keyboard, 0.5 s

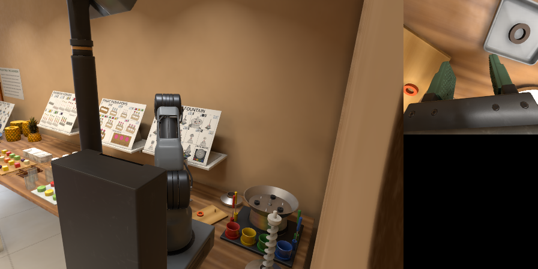R -144 653 980, -2 98 -21, -100 -2 1, 54. Base. Camera 727, 1 28 96, 100 -4 0

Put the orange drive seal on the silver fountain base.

> d126 r7 w40 i1 q26 l1
